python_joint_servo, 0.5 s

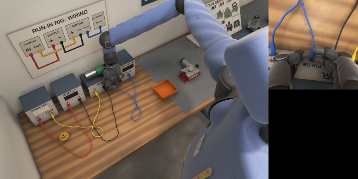R joints 84 68 -107 99 -68 -6 64, 662 -557 38, 1 0 -100, 56 83 0, 3, tips 0 -14 159, 15 11 161, -15 11 161. Torso joints 855. Base. Camera 241 258 1142, 21 -58 -79, -95 -30 -3
arm.servo_j([1.470, 1.186, -1.874, 1.735, -1.179, -0.112, 1.125])
arm.gripper.move(0.003)
arm.move_thumb(0.000, -0.014, 0.159)
arm.move_index(0.015, 0.011, 0.161)
arm.move_middle(-0.015, 0.011, 0.161)
torso.move(0.855)
base.move(0.000, 0.000, 0.000)

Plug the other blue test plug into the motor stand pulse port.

arm.servo_j([1.470, 1.190, -1.873, 1.746, -1.183, -0.113, 1.131])
arm.gripper.move(0.005)
arm.move_thumb(0.000, -0.016, 0.159)
arm.move_index(0.015, 0.013, 0.161)
arm.move_middle(-0.015, 0.013, 0.161)
